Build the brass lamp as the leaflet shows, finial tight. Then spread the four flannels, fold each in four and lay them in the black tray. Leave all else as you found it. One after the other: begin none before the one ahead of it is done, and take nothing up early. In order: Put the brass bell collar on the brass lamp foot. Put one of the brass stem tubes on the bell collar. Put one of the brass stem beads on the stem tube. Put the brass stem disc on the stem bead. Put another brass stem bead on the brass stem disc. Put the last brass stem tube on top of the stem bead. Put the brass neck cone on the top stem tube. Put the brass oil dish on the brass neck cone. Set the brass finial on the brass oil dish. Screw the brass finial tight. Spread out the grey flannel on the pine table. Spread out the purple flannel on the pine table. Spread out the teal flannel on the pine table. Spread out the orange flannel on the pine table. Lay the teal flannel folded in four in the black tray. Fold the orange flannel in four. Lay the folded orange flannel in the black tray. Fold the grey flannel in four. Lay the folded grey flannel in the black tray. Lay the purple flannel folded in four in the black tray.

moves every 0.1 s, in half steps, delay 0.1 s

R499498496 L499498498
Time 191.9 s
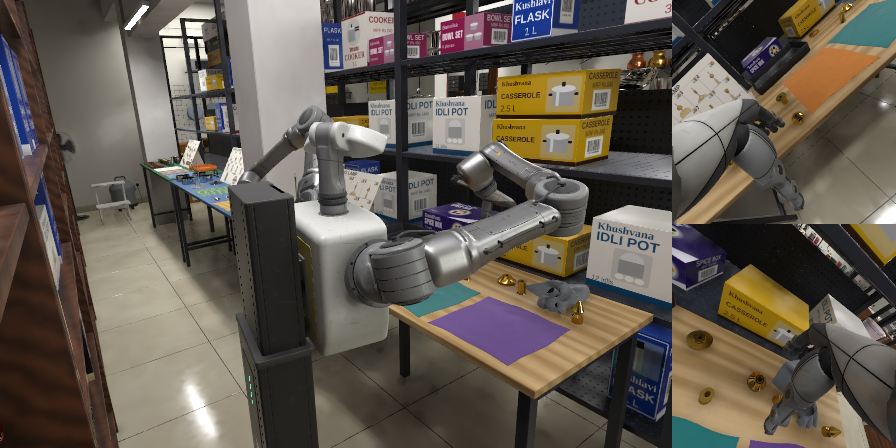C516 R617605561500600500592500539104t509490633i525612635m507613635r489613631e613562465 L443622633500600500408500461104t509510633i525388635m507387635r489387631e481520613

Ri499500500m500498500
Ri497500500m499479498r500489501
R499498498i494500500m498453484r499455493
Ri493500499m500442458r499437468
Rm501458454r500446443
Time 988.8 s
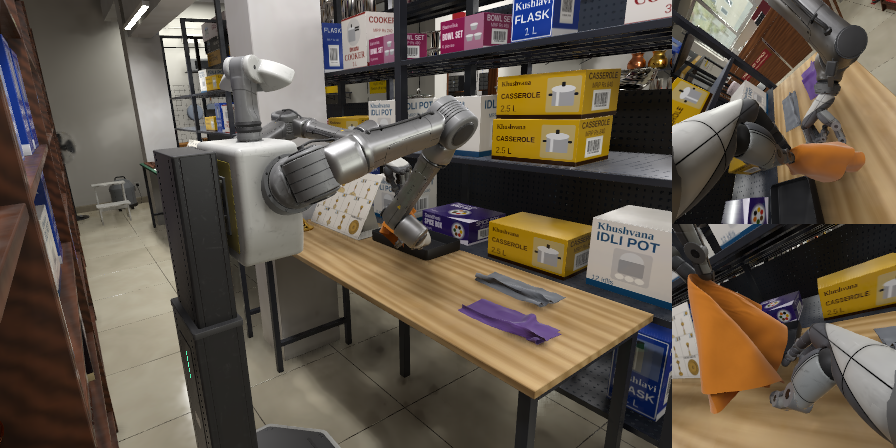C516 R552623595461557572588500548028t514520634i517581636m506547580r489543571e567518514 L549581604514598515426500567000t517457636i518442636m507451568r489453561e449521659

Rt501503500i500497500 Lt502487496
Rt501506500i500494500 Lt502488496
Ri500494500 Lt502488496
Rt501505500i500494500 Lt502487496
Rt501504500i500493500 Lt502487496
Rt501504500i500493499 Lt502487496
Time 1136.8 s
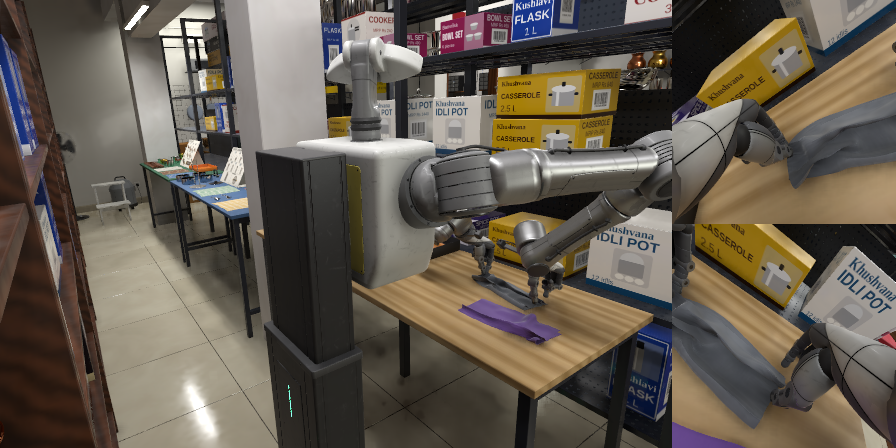C516 R638643526498600505584500554024t514523634i516579636m507547580r489543571e649539446 L612643573503600496416500446000t519448633i517434635m507451567r489453560e521572616

R502488493503500503500 L499474498503500501500t502484493
R501480491506500504500 L501460497503500503500t502484493
R502476488509500505500 L500450496503500503500t502484493
R504476488509500505500 L500446494505500502500t502484493
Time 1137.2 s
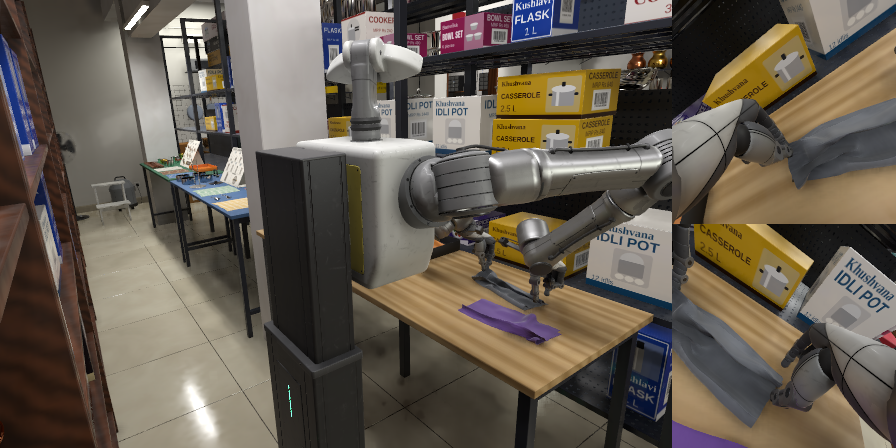C516 R638640524495600508584500554024t514523634i516579636m507547580r489543571e649537440 L613637573502600497416500446000t519448633i517434635m507451567r489453560e523567617

R504478488509500505500 L502446493506500504500t502484493e522462502
R504480488510500504500 L503448490507500506500t502484493e528458500
R503482486511500506500 L504448488509500507500t502484493
R503484486512500508500 L506448483511500506500t502484493
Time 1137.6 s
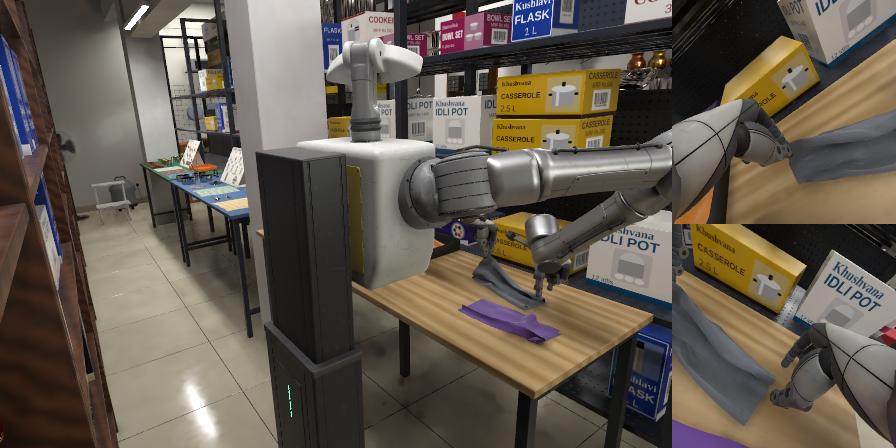C516 R639636522491599515584499554024t514523634i516579636m507547580r489543571e650537432 L613625572499600502416500446000t519448633i517434635m507451567r489453560e528559617

R503488486512500508500 L505448479512500508500t502484493
R501488487512500508500 L505448479512500508500t502484493
R501490487512500508500 L505448479512500508500t502484493
R500492485512500508500 L505450481512500508500t502484493e542462481
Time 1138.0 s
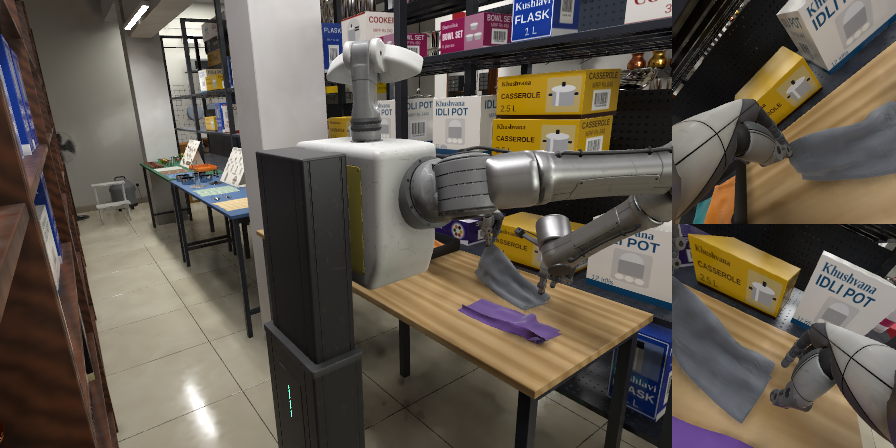C516 R640633520485596523584500554024t514523634i516579636m507547580r489543571e649538422 L614614568494599511416500446000t519448633i517434635m507451567r489453560e536552614

R499492487514500507500 L505450479512500508500t502484493e543458479
R498492490514500507500 L505448481512500508500t502484493
R498496490512500508500 L503448481512500508500t502484493
R496496495512500508500 L501448487512500508500t502484493
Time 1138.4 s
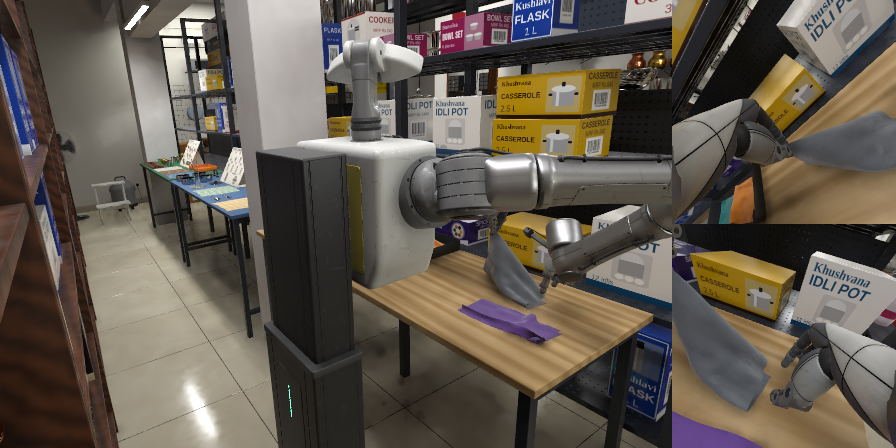C516 R639632518479592532584500554024t514523634i516579636m507547580r489543571e648542413 L616603564488597519416500446000t519448633i517434635m507451567r489453560e544543609

R495496498514500507500e495518476 L500448489511500506500t502484493e527458481
R494496500514500507500 L501446491511500506500t502484493e527440476
R492498501512500508500 L501446491512500508500t502484493e525424475
R490500502512500508500 L500446489512500508500t502484493e523424471
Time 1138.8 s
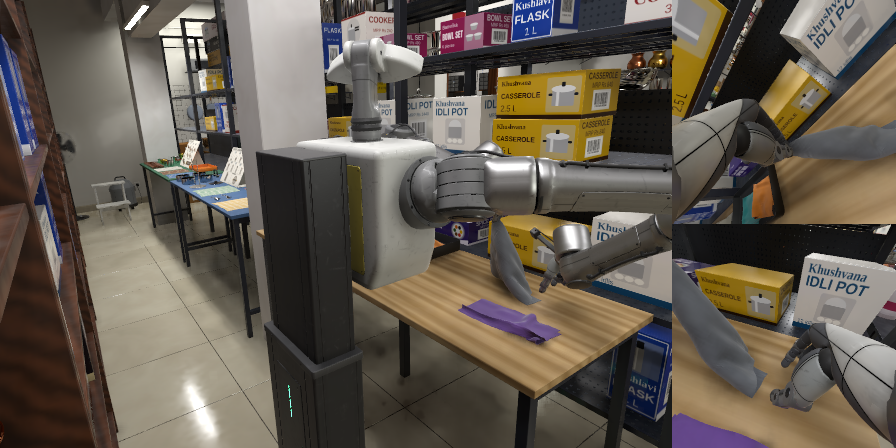C516 R639631518474588541584500554024t514523634i516579636m507547580r489543571e647546408 L616592562482594528416500446000t519448633i517434635m507451567r489453560e550530605

R491500504512500508500 L498448490511500506500t502484493e517424472
R493498505510500504500 L500458494509500505500t502484493e513436473
R494498502508500503500 L499470496506500504500t502484493e509458479
L497482499503500503500t502484493e504480490
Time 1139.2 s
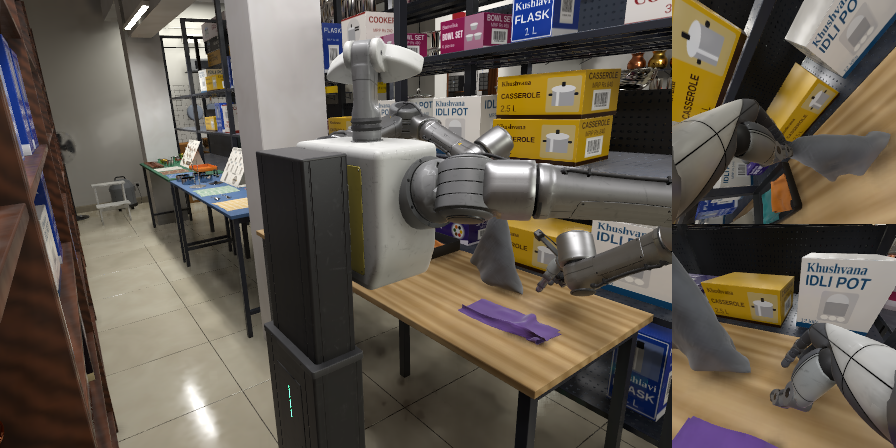C516 R637631518470583547584500554024t514523634i516579636m507547580r489543571e645550404 L616582561478591535416500446000t519448633i517434635m507451567r489453560e553517599

Lt502484493
Lt502484493
Lt502484493
Lt502484493
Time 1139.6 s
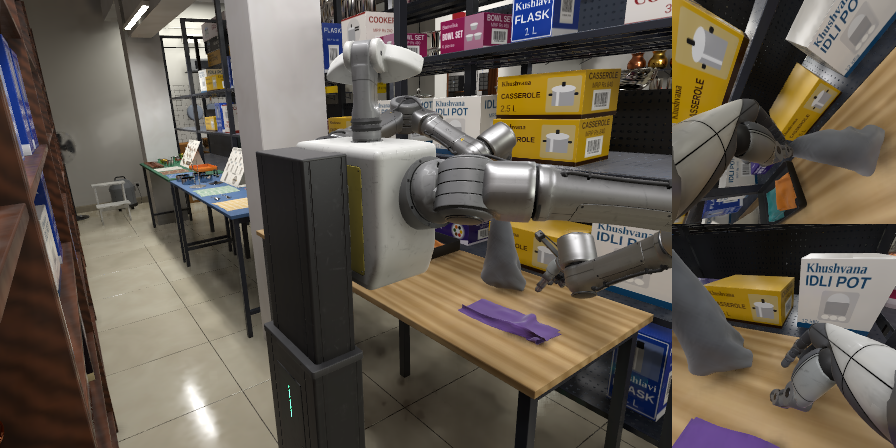C516 R637631519469582548584500554024t514523634i516579636m507547580r489543571e645551404 L616581561477591536416500446000t519448633i517434635m507451567r489453560e553516599

Lt502484493
L494500502t502484493
Lt502484493
Lt502484493
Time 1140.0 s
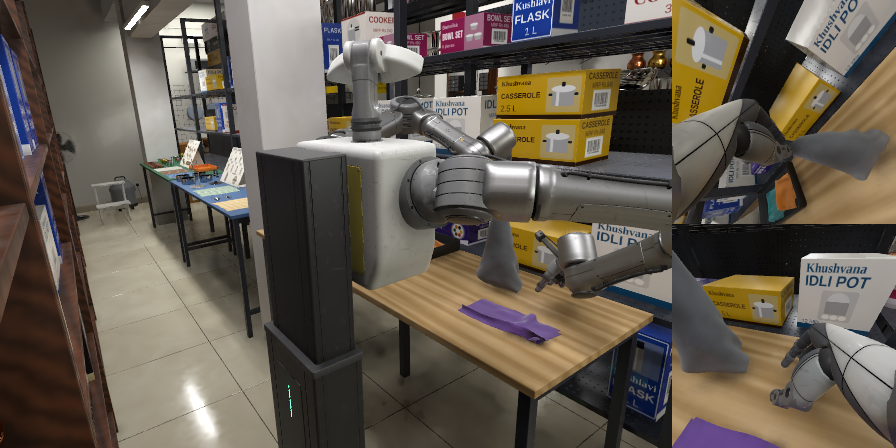C516 R637631518469582548584500554024t514523634i516579636m507547580r489543571e645551404 L616581561477591536416500446000t519448633i517434635m507451567r489453560e553516599

R496498501 Lt502484493
Lt502484493
Lt502484493
Lt502484493
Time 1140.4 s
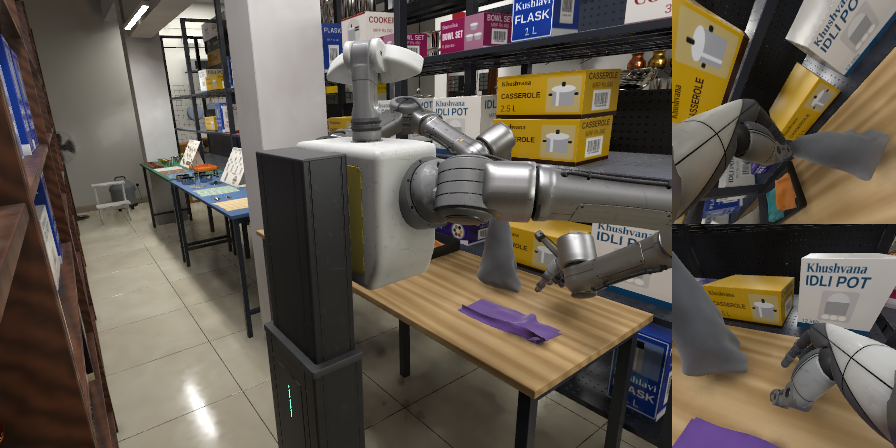C516 R637631519469582548584500554024t514523634i516579636m507547580r489543571e645551404 L616581561477591536416500446000t519448633i517434635m507451567r489453560e553516599

Lt502484493
Lt502484493
Lt502484493
Lt502484493
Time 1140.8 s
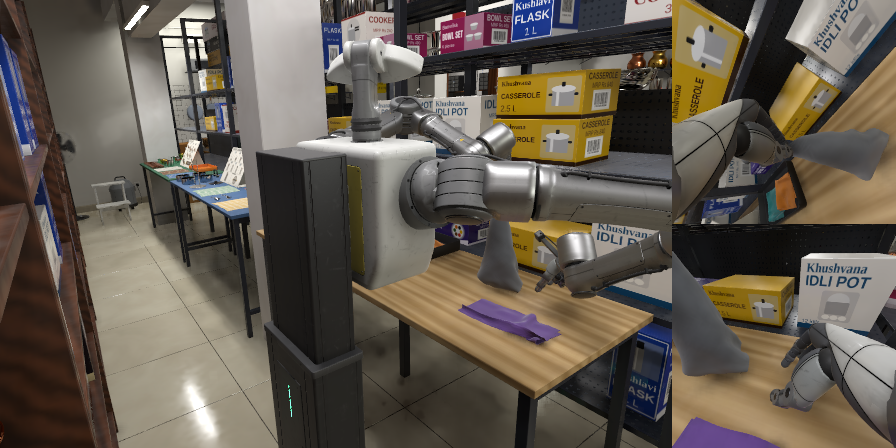C516 R637631519469582548584500554024t514523634i516579636m507547580r489543571e645551404 L616581561477591536416500446000t519448633i517434635m507451567r489453560e553516599

Lt502484493
Lt502484493
Lt502484493
Lt502484493
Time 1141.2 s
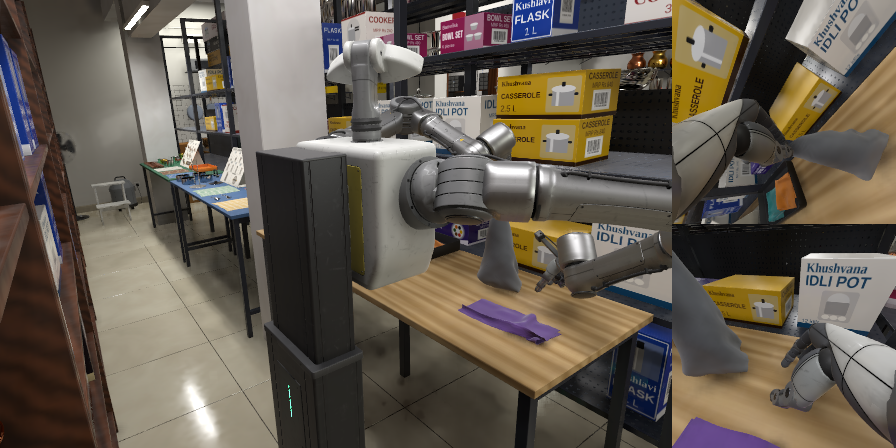C516 R637631519469582548584500554024t514523634i516579636m507547580r489543571e645551404 L616581561477591536416500446000t519448633i517434635m507451567r489453560e553516599

Lt502484493
Lt502484493
Lt502484493
Lt502484493
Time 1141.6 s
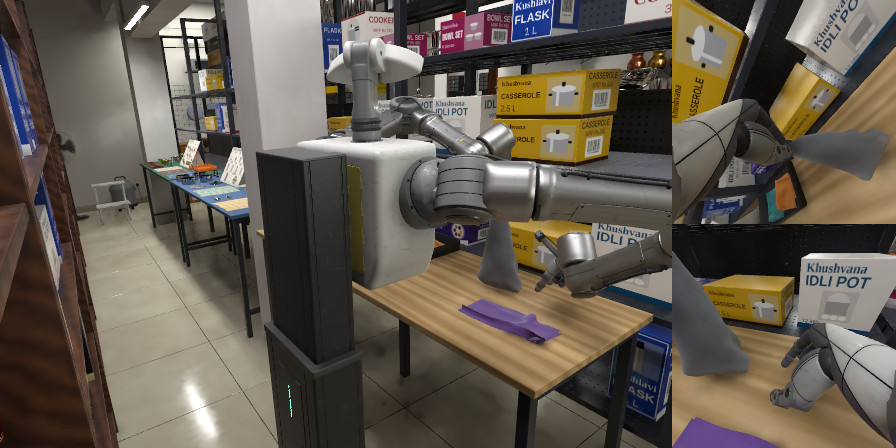C516 R637631519469582548584500554024t514523634i516579636m507547580r489543571e645551404 L616581561477591536416500446000t519448633i517434635m507451567r489453560e553516599

Lt502484493
Lt502484493
Lt502484493
Lt502484493
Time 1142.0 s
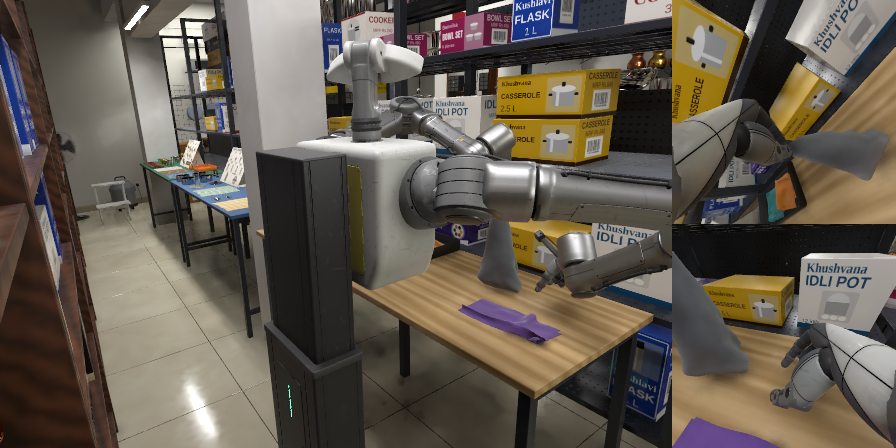C516 R637631519469582548584500554024t514523634i516579636m507547580r489543571e645551404 L616581561477591536416500446000t519448633i517434635m507451567r489453560e553516599

Lt502484493
Lt502484493
Lt502484493
Lt502484493
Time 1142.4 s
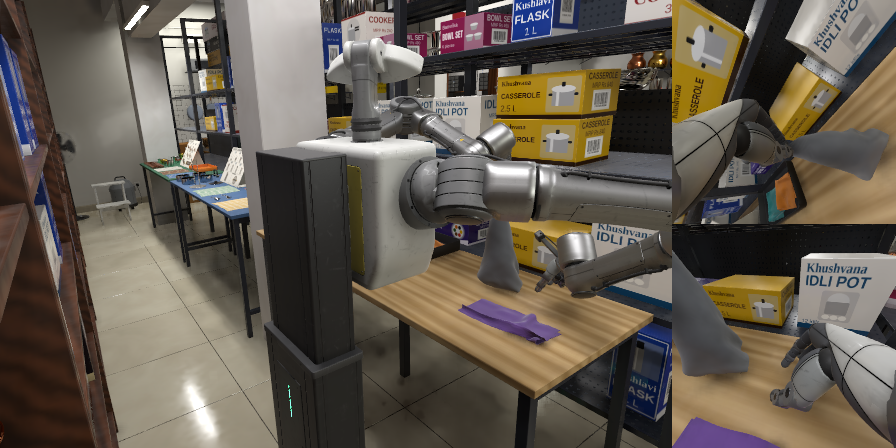C516 R637631519469582548584500554024t514523634i516579636m507547580r489543571e645551404 L616581561477591536416500446000t519448633i517434635m507451567r489453560e553516599

Lt502484493
Lt502484493
Lt502484493
Lt502484493
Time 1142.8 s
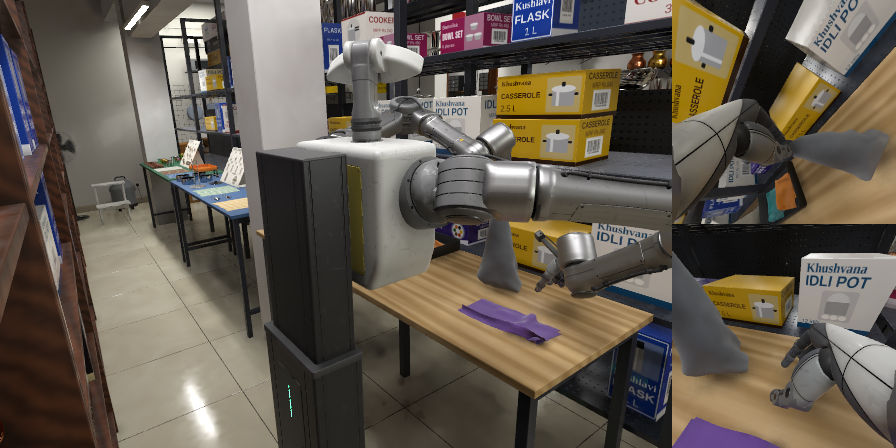C516 R637631519469582548584500554024t514523634i516579636m507547580r489543571e645551404 L616581561477591536416500446000t519448633i517434635m507451567r489453560e553516599

Lt502484493
Lt502484493
L496496501500502500500t502484493
L494494500497508499500t502484493
L492490501495514498500t502484493
L490488502493520498500t502484493
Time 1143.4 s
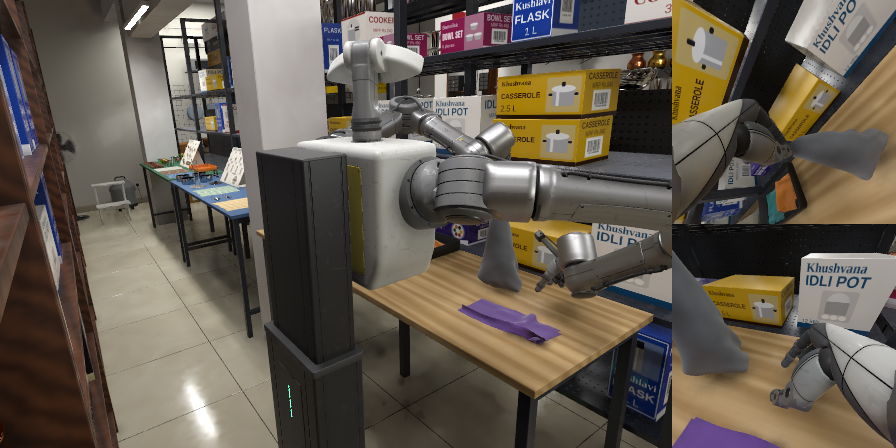C516 R637631519469582548584500554024t514523634i516579636m507547580r489543571e645551404 L616580561479591536414500450000t519448633i517434635m507451567r489453560e550516601

L488486503492524497500t502484493
L488484503492526497500t502484493
L490484502492526497500t502484493
L490486502493526498500t502484493
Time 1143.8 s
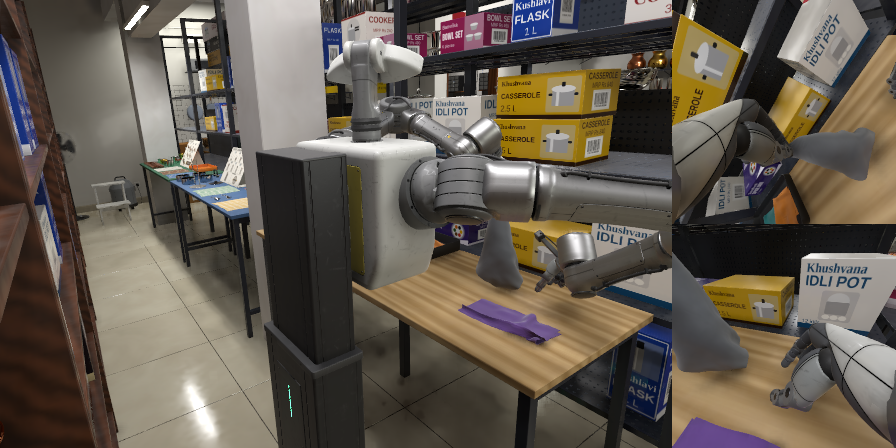C516 R637631519469582548584500554024t514523634i516579636m507547580r489543571e645551404 L614578561487593534406499467000t519448633i517434635m507451567r489453560e542515607

L489486504493526498500t502484493
L489486504492526497500t502484493
L491484504492524497500t501484493
L490486502493524498500t501484493e461498520
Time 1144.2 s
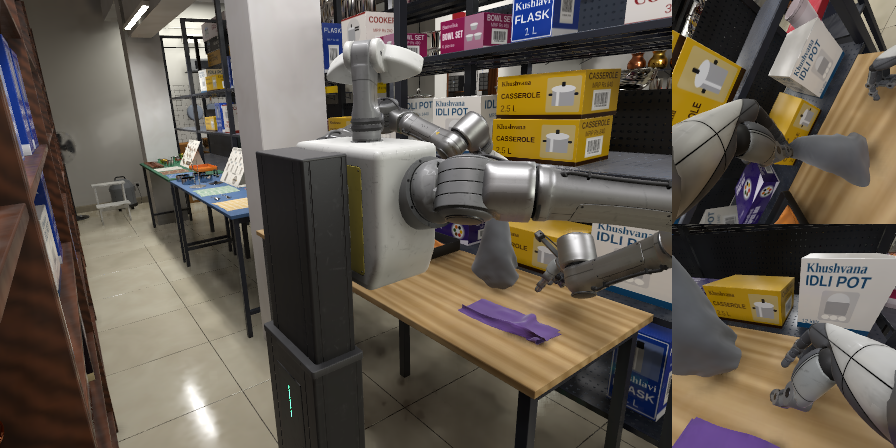C516 R637631519469582548584500554024t514523634i516579636m507547580r489543571e645551404 L613575561495595531401500486000t519448633i517434635m507451567r489453560e533516612

L490490502493526498500t501484493e460498518
L492490501494526500500t501484493
L493492503494526502500t501484493
L494492502494526502500t501484493
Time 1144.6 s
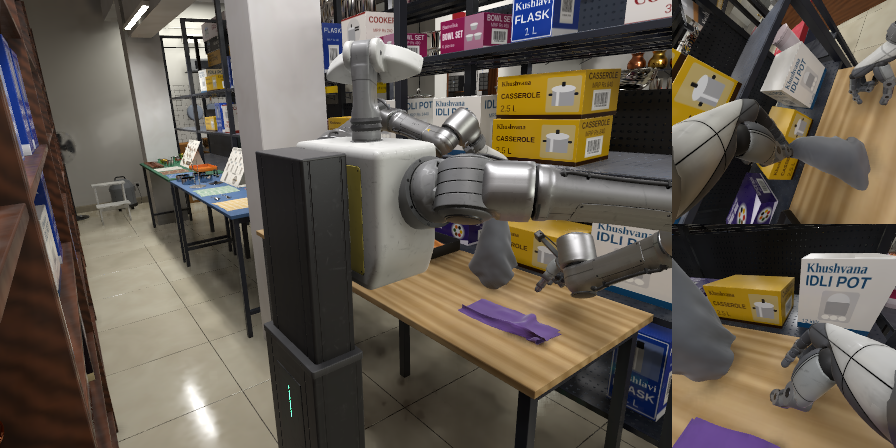C516 R637631519469582548584500554024t514523634i516579636m507547580r489543571e645551404 L612573562501596527400499506000t519448633i517434635m507451567r489453560e525515616

L494494500494526500500t501484493
L492494501496526500500t501485493
L493492503496526501500t501485493
L493492503494526502500t501485493
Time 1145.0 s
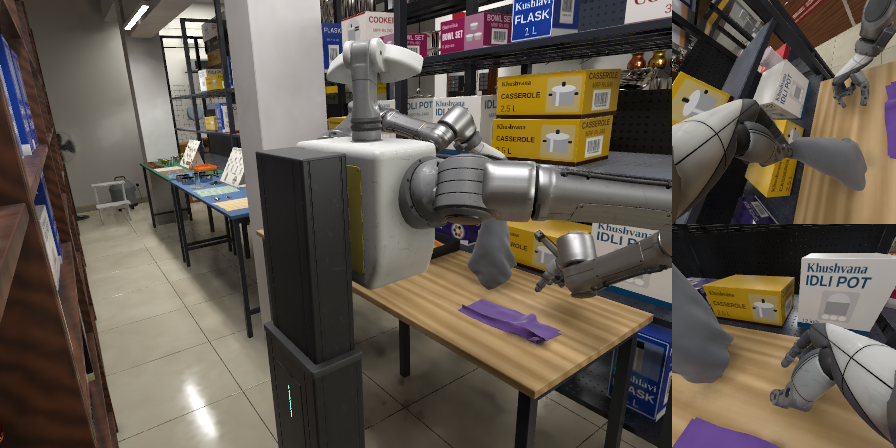C516 R637631519469582548584500554024t514523634i516579636m507547580r489543571e645551404 L611572562505597523403499526000t519448633i517434635m507451567r489453560e518515618

L494494500494526502500t501484494
L494494500496526501500t501484494
L494492500496526501500t501484494
L494492502494526502500t501485493
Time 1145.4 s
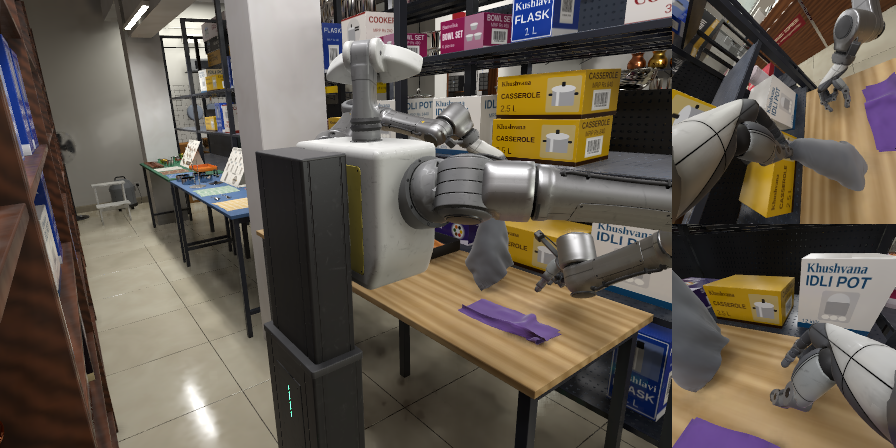C516 R637631519469582548584500554024t514523634i516579636m507547580r489543571e645551404 L610571562508598519410498544000t519447634i517433635m507451567r489453560e514515619

L494492502494526502500t501485493
L492492501496526501500t501485493
L494492500496526501500t501485493
L494494500496526501500t501485493e497494499
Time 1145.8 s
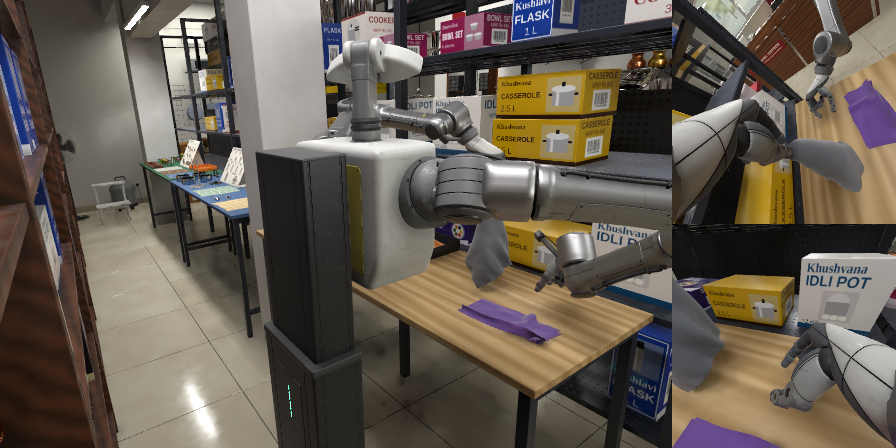C516 R637631519469582548584500554024t514523634i516579636m507547580r489543571e645551404 L609569562510599514421499562000t519448633i517434635m507451567r489453560e511514620

L494494500496522501500t501485493
L494494500496516501500t501485493
L496498501498510501500t501485494
Lt501485494
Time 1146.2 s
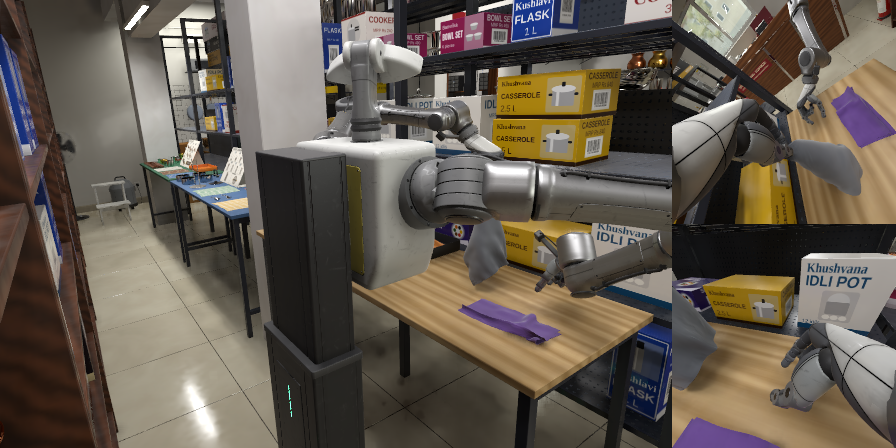C516 R637631519469582548584500554024t514523634i516579636m507547580r489543571e645551404 L609568563511599510431500573000t519448633i517434635m507451567r489453560e511513620

L497498499501502502500t501485494
Lt501485493
L499498498500500500500t501485493
Lt501485493
